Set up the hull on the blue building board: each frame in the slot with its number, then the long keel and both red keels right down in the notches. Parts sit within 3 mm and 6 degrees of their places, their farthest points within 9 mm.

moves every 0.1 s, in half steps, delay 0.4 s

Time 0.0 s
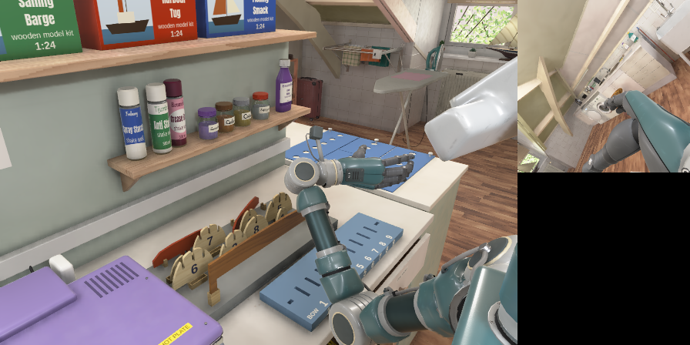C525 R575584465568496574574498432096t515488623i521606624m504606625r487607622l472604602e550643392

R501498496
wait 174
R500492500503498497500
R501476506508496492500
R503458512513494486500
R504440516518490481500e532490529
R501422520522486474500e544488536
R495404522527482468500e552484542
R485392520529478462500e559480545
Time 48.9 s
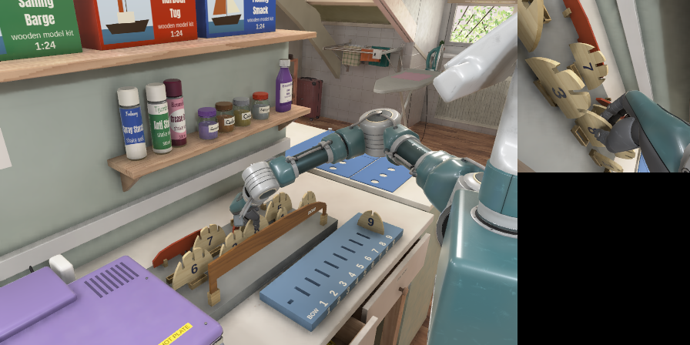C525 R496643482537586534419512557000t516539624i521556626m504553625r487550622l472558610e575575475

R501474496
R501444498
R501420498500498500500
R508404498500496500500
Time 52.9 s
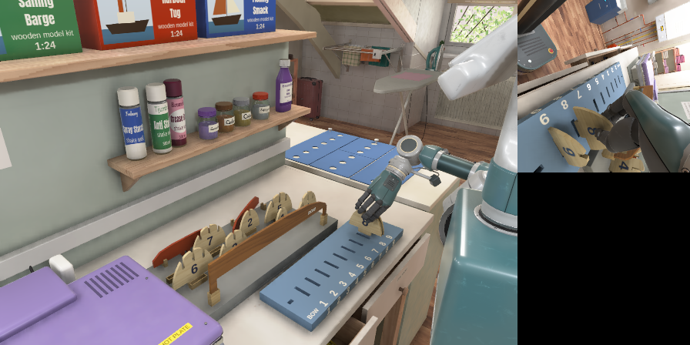C525 R580645493458588523458504409000t516540623i521557627m504553625r487550622l472560610e659603443

R498500499
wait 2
R500498498
hold
R500504500497498503500
R500508500493494506500
R500510500
R500510498499498502500
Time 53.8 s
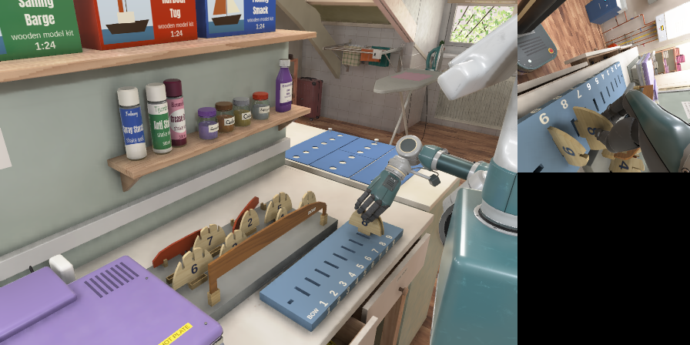C525 R580645493458588523458504409000t516540623i521557627m504554625r487550622l472560610e658603444

R500510498
R500508498
R500508498
R500510498
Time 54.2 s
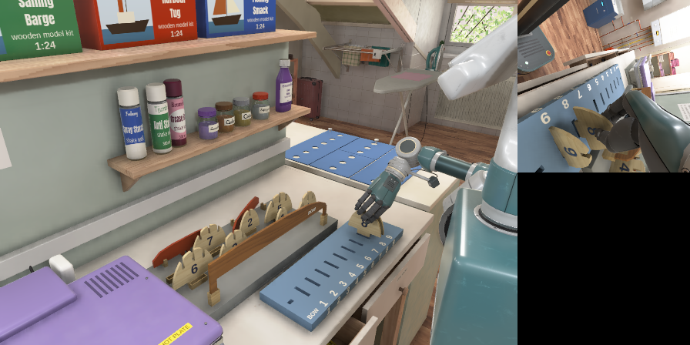C525 R580647493455587519460500408000t516540623i521557627m504554625r487550622l472560610e658603444

R502512500
R502514500
R500514500
R500512498
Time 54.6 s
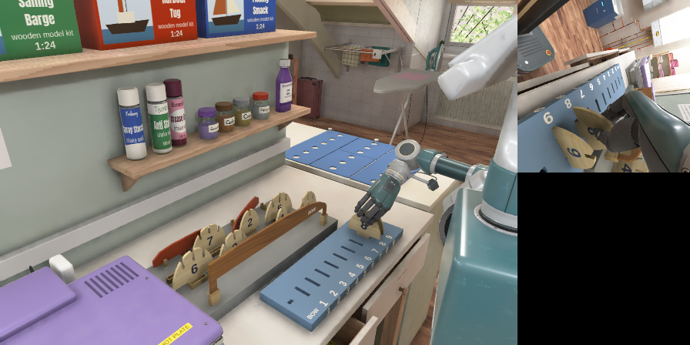C525 R580648493455587519461500408000t516540623i521557627m504553625r487550622l472560610e658603444

R500508498
R500506498
hold
hold
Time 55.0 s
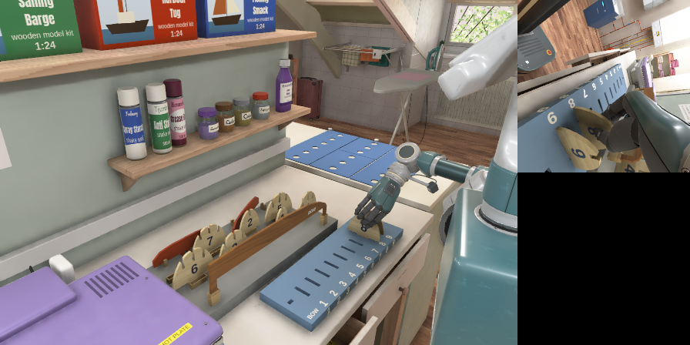C525 R580651493454587519461500408000t516540623i521557627m504553625r487550622l472560610e657603444

R500502498t500511496i500494498m500497499r500499499
R500500498t500501500i500499500m500499500r500499500
R500496498t500499500i500501500m500501500r500501500l500501500
R499492496t500499500i500501500m500502500r500502500l500502500
R497482497t500498499i500502499m500502499r500503500l500503500e498504500
R499468496t500498500i500502500m500503500r500503500l500503500
